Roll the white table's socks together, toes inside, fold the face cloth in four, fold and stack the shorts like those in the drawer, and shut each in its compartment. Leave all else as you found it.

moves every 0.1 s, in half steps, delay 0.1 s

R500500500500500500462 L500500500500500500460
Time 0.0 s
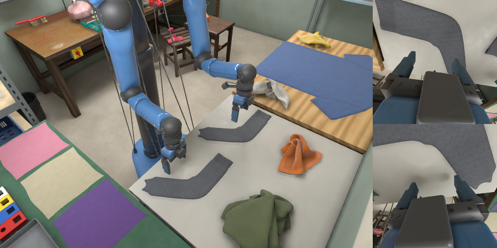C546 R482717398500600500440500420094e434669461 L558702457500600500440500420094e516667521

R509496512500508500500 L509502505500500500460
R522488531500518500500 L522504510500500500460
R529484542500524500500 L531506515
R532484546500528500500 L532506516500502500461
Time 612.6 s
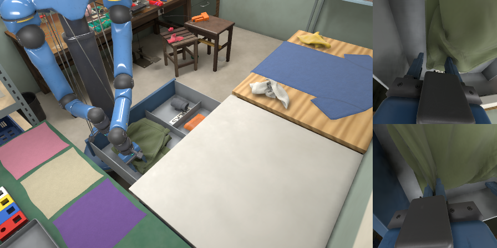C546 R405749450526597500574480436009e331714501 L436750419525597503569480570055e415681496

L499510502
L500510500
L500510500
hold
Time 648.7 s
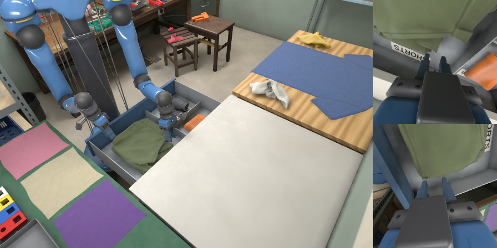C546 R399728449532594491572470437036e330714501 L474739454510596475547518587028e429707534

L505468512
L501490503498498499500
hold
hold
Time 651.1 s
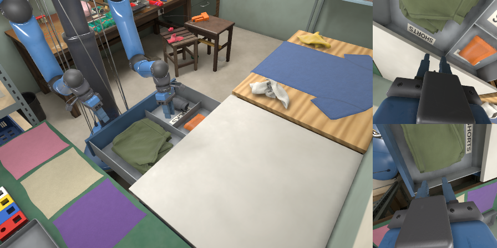C546 R399698449532594491572470437036e330684501 L475702457514595472541521589028e429678536

L477500524501486503508
L456502548499472506500
L449504556496468507500
L449504556498466508500
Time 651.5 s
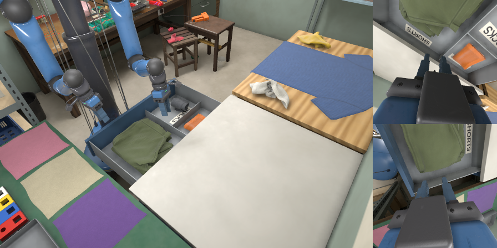C546 R399698448532594491572470437036e330684501 L469703463515595473528523593034e425680541

L448504553499468506500
L448506553499468506500
L450506554498468508500
L450506554498468508500
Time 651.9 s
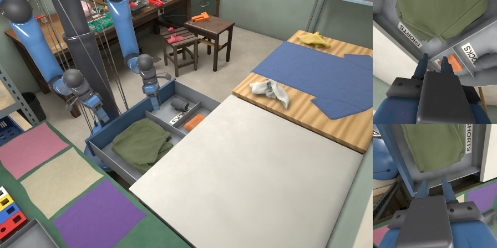C546 R399698449532594491572470437036e330684501 L457704475516595475502525597036e417684553

L448508553500468507500
L445512554501470505500
L444512553500470504500
L445512551499470506500
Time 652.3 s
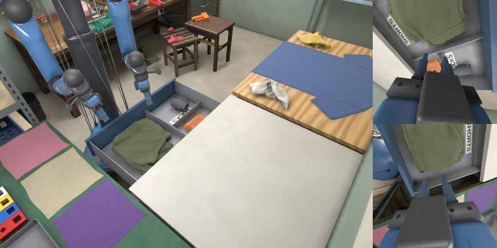C546 R399698449532594491572470437036e330684500 L445706487518596478478525594036e411685566

L446514552499470506500
L445514554499470506500
L445512554500470504500
L444514553500470504500
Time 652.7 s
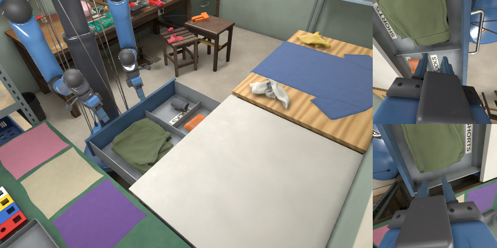C546 R399698449532594491572470437036e330684500 L433709499519596481455525586036e408684580

L444514553499470506500
L447514550499472506500
L453522544500476507500
L458530536500482507500
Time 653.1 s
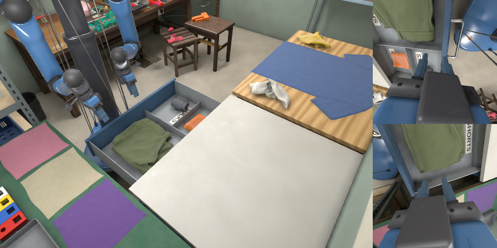C546 R399698449532594491572470437036e330684501 L421712511519597485437524574036e410681594

L460532532500486504500
L460532532500486504500
L462534533499486506500
L466536531500486504500
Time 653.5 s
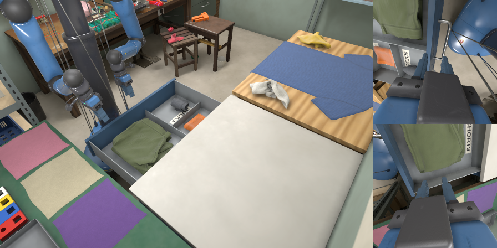C546 R399698449532594491572470437036e330684501 L412720518518598487428522565036e417678602

L480546518499490502500
L494560506
L500566500
L503562499498500499500
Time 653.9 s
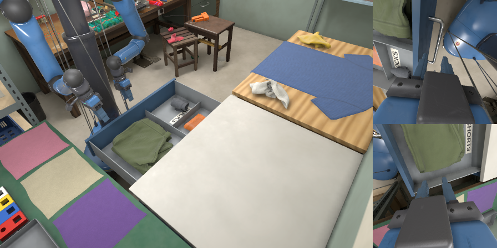C546 R399698449532594491572470437036e330684501 L408731521517598487424522561036e423676605

L502536501
L499510502
L500500500
hold
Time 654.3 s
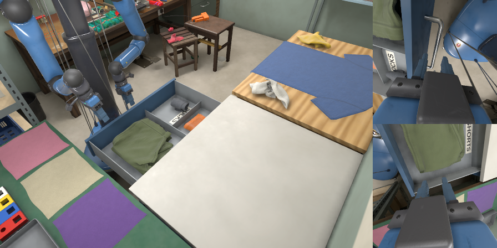C546 R399698449532594491572470437036e330684501 L408738521518597486424523561036e423676605

hold
L500504500
L501508498
L501510498
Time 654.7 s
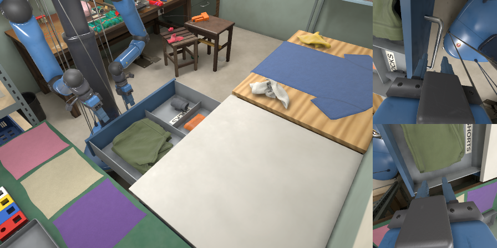C546 R399698449532594491572470437036e330684501 L409739521518597486424522561036e423676605

L501510498
L501510498500502500500
L503510499
L503510499
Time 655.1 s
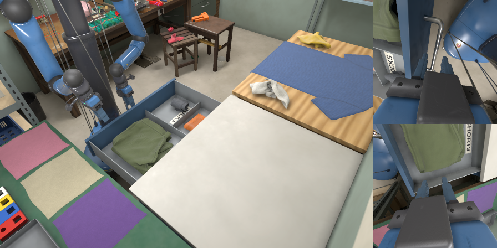C546 R399698449532594491572470437036e330684501 L409741521518597486424522561036e423676605

L501510498
L501510498
L501510498
L501510498498500499500
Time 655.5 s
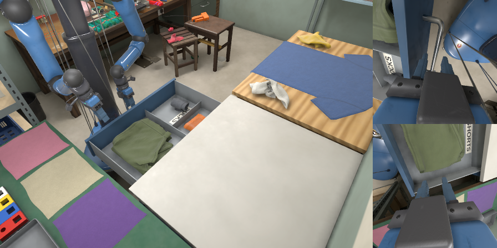C546 R399698449532594491572470437036e330684501 L409744521518597486424522561036e422676605

L503510499
L503510499
L501510498
L501510498
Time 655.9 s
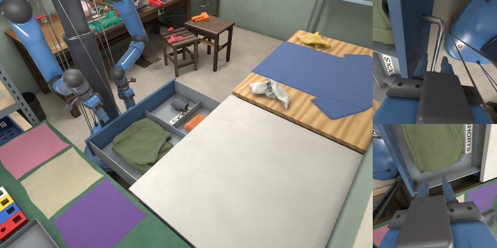C546 R399698449532594491572470437036e330684501 L410746520518597485424523561036e422676605

L501510498
L501510498
L503510499
L503510499
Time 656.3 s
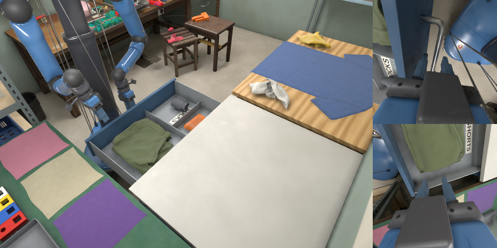C546 R399698449532594491572470437036e330684501 L410748520518597485424523561036e421677604

L501510498
L501510498
L503510499498500499500
hold
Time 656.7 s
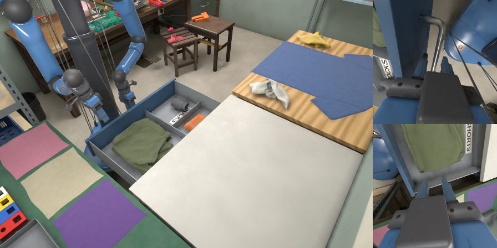C546 R399698449532594491572470437036e330684501 L411751520518597485424523561036e421677604

L500502500
hold
hold
L500500500500500500464
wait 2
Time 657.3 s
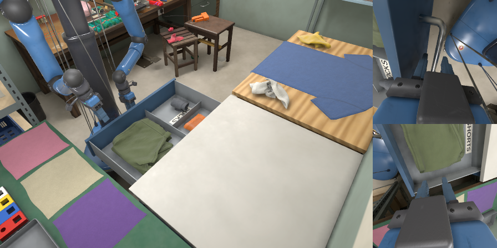C546 R399698449532594491572470437036e330684501 L411752519518597485425524561036e421677604

hold
hold
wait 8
B501500500
B503501500
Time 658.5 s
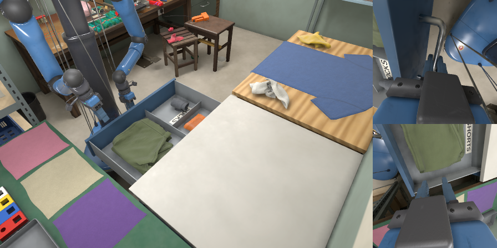C546 R399698449532594491572470437036e330684501 L411752519518597485424524561012e421677604

B504502500
B505502500
B506502500
B507503500
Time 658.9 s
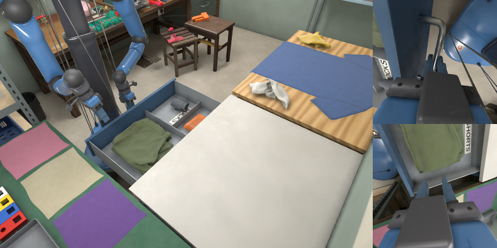C546 R399698448532594491572470437036e331684500 L411752519518597485424523561012e422677603

R504502498500500500500 B508503500
B509503500
B510504500
B510504500
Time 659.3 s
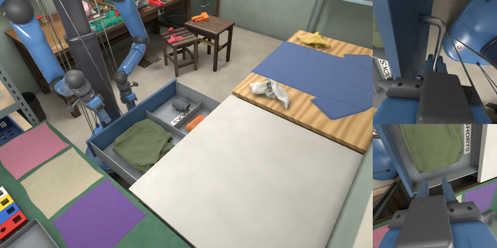C546 R402698446532594491571470437036e334684497 L413752518517597486424522561012e425677601

B509504500
L512498491 B509504500
B509504500
B509503501
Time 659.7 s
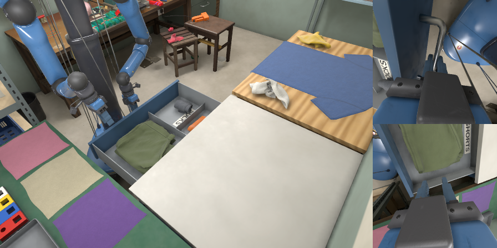C546 R406698443532594491571470437036e337684495 L417752515517597486424522561012e429677598

B509503501
B509503500
B508503500
B506503500
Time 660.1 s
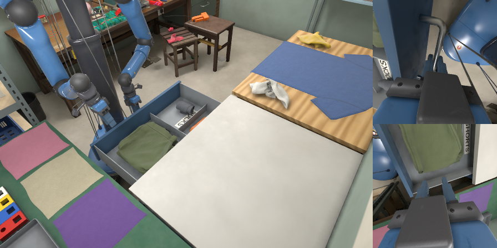C546 R409698440532594491572470437036e341684492 L420752512517597486424522561012e432677595

B505502500
B505502500
B504501500
R504502498 B503501500
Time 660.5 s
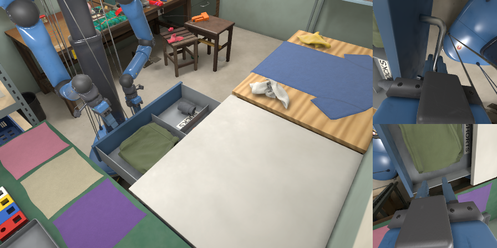C546 R411698438532594491572470437036e343684490 L422752510517597486424522561012e434677593

hold
hold
B501500500
B502501500
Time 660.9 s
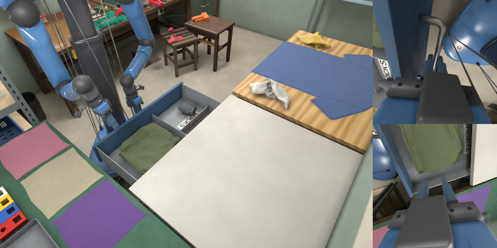C546 R412698438532594491572470437036e344684490 L423752510517597486424522561012e435677593

B504502500
B505502500
B506502500
B507503500
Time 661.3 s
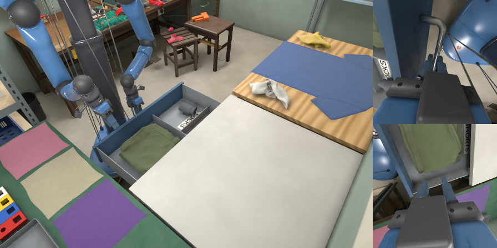C546 R413698437532594491571470437036e345684489 L424752509517597486424522561012e436677592

B508503500
B508503500
B508503500
B509504500
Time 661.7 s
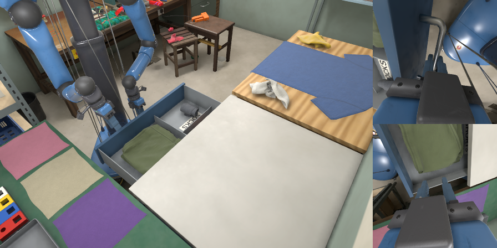C546 R416698435532594491572470437036e348684486 L427752507517597486424522561012e439677590

B510504500
B510503500
B510503500
B509504500
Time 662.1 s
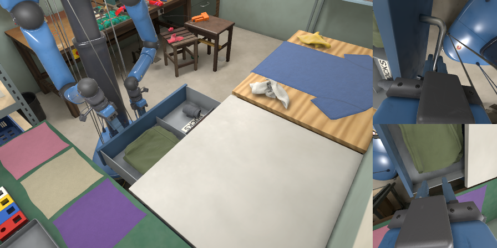C546 R419698432532594491572470437036e351684484 L430752504517598486424522561012e442677587

B509504500
B508503500
B508503500
B507503500
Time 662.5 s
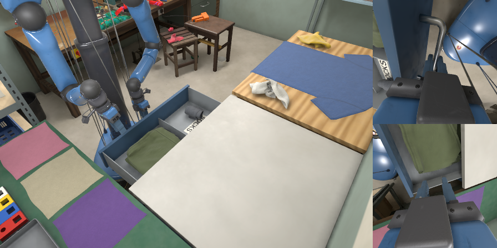C546 R423698429532594491572470437036e354684481 L433752501517598486424522561012e446677584

B506502500
B505502500
B504502501
B503501501
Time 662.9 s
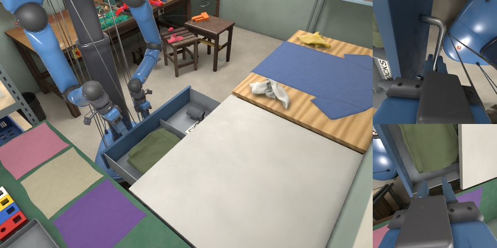C546 R425698427532594491572470437036e357684479 L436752499517598486424522561012e448677582

B502500500
hold
B501501500
B502501500
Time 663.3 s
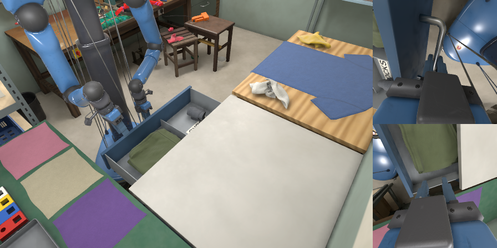C546 R426698427532594491572470437036e357684478 L436752498517598486424522561012e449677582

B504501500
B505502500
B506503500
B507503500
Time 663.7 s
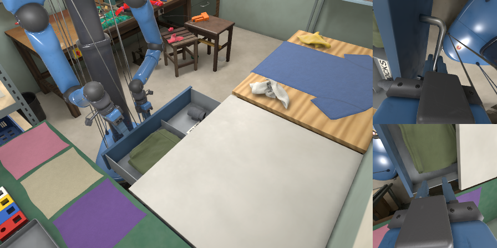C546 R427698426532594491572470437036e359684477 L437752498517598486424522561012e450677581

B508503500
B509503500
B509503500
B509503500
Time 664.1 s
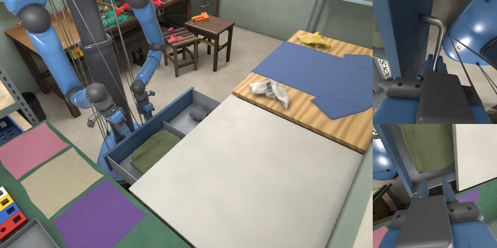C546 R430698423532594491572470437036e362684475 L440752495517598486424522561012e453677578

B509504500
B509504500
B509503500
B509503500
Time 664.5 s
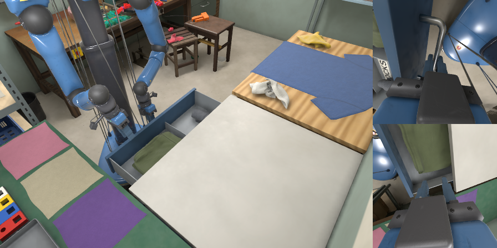C546 R433698421532594491572470437036e365684472 L444752492517598486424522561012e456677576

B508503500
B507503500
B505502500
B504502500
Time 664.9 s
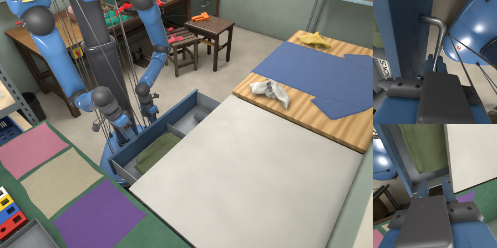C546 R436698418532594491572470437036e368684470 L447752490517598486424522561012e459677573

B503501500
hold
hold
hold
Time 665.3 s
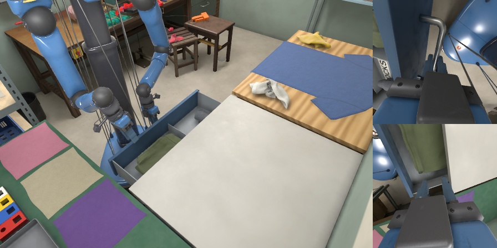C546 R437698417532594491572470437036e369684469 L448752489517598486424522561012e460677572

L508500495498500499500
L515500490498500496500
L520502486496500495500
L527502481495500492500
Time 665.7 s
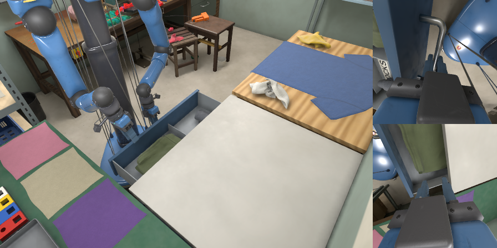C546 R438698417532594491572470437036e369684469 L448752489517598486424522561012e460677572

L533502475494500490500
L539502469493500489500
L542502469491500488500
L543502467491500488500
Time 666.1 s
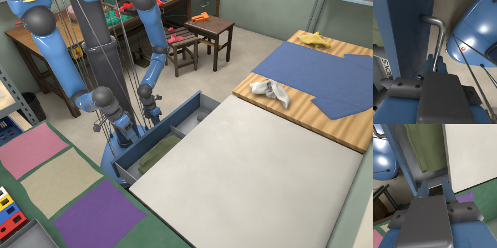C546 R437698417532594491572470437036e369684469 L452752485521596483425527560012e457678571

L542502469491500488500
L540500468491500488500
L539500469491500488500
L540500468491500488500
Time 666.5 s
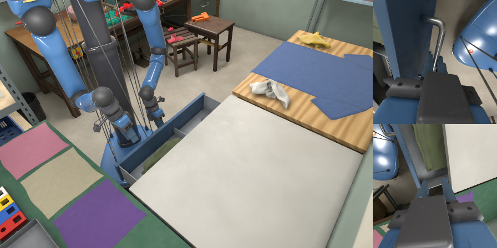C546 R437698417532594491572470437036e369684469 L459752480527594478427535559012e454679570

L543500467490500489500
L543500467490500489500
L540500468491500488500
L539500469491500488500
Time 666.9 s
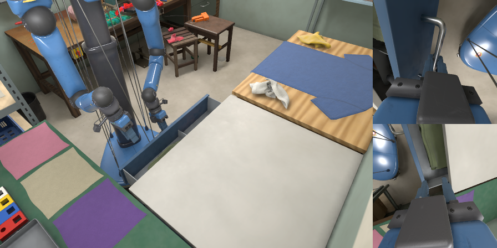C546 R437698417532594491572470437036e369684469 L464751476531592474429540557012e452679569

L539500469493500489500
L538500471493500489500
L538500471492500490500
L538500471492500490500
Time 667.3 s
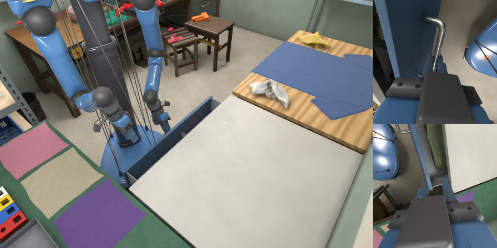C546 R437698417532594491572470437036e369684469 L469751472536589471431546556012e450680566

L538500471493500489500
L535500472493500489500
L535498472492500490500
L538498471492500490500
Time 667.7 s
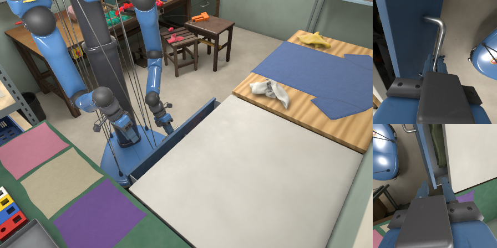C546 R437698417532594491572470437036e369684469 L473751468540586468433551554012e449681564

L539498469493500489500
L538498471493500489500
L536498470492500490500
L535498472492500490500
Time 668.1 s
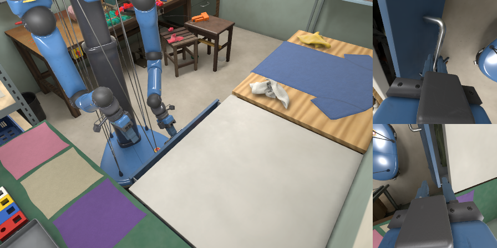C546 R437698417532594491572470437036e369684469 L478751464543583465435556552012e448681562

L533498475493500491500
L530498476495500493500
L529498478495500493500
L527498478495500493500
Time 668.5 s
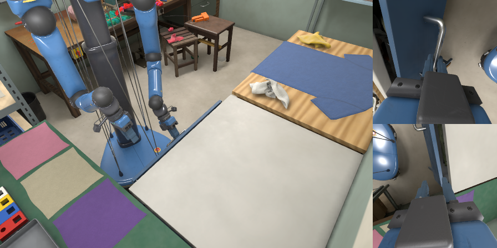C546 R437698417532594491572470437036e369684469 L482751461546581463437559551012e447682560

L527498478495500492500
L529498478494500494500
L529498478494500494500
L527498478495500493500
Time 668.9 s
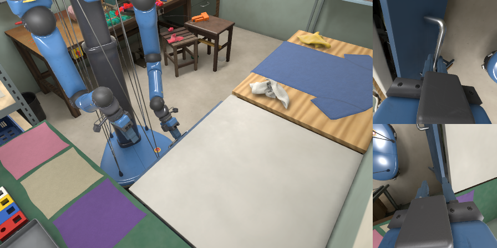C546 R437698417532594491572470437036e369684469 L484751459548579461438561549012e446683558

L523498481
hold
L517498487
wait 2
L520498486
